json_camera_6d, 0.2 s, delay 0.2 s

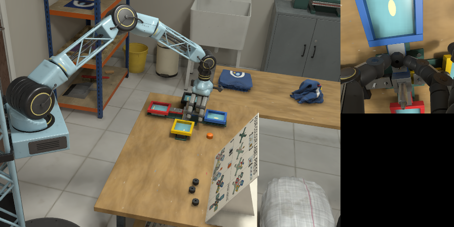R 158 -25 2078, -5 84 54, -39 48 -79, 20, tips 0 -23 175, 30 95 176, 0 20 177, -30 95 176. Base. Camera 1117, 7 -85 -52
{"arm": {"position": [0.158, -0.025, 2.078], "rotation": [0.921, 0.249, -0.299, -0.386, 0.483, -0.786], "gripper": 0.020, "thumb": [0.000, -0.023, 0.175], "index": [0.030, 0.095, 0.176], "middle": [0.000, 0.020, 0.177], "ring": [-0.030, 0.095, 0.176]}, "base": [0.000, 0.000, 0.000]}

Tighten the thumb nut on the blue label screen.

{"arm": {"position": [0.158, -0.026, 2.077], "rotation": [0.926, 0.246, -0.287, -0.374, 0.487, -0.789], "gripper": 0.006, "thumb": [0.000, -0.021, 0.174], "index": [0.030, 0.094, 0.176], "middle": [0.000, 0.015, 0.176], "ring": [-0.030, 0.096, 0.176]}, "base": [0.000, 0.000, 0.000]}
